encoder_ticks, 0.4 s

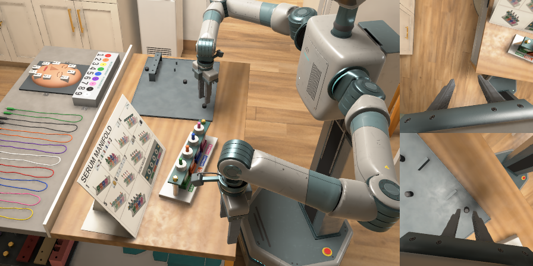R joints 74 59 -87 130 -103 87 48, 452 -281 60, 0 0 -100, -40 92 0, 36. L joints 104 70 -88 95 -84 104 -154, 554 519 277, 0 0 -100, 0 -100 0, 71. Torso joints 755. Base. Camera 754 1086 1181, -15 -71 -69, -98 19 2
2892,2719,1059,3529,873,3039,2593,36,3228,2844,1043,3128,1093,3230,293,71,755,0,0,2048

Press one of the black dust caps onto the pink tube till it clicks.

2882,2716,1053,3524,860,3032,2584,36,3228,2844,1043,3128,1093,3230,293,71,755,0,0,2048
